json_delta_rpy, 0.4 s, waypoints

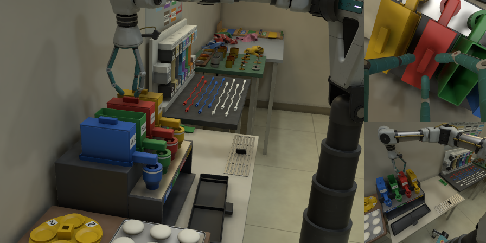R 666 -128 352, -5 -11 -99, 48 87 -12, 38, tips 0 -25 200, 22 13 200, -22 13 200. Base. Camera 765 1079 742, -20 -91 -37, -98 20 3

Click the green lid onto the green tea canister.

{"arm": {"position": {"x": -36.1, "y": -69.3, "z": 30.1}, "rotation": {"roll": 0.4, "pitch": -2.7, "yaw": -26.0}, "grip": 0.21, "thumb": {"thumb_x": 0.0, "thumb_y": -0.5, "thumb_z": 0.3}, "index": {"index_x": 0.3, "index_y": 0.1, "index_z": 0.0}, "middle": {"middle_x": 1.0, "middle_y": 0.0, "middle_z": 0.0}}, "base": {"forward": 0.0, "left": -0.1, "turn_left": 0.0}}
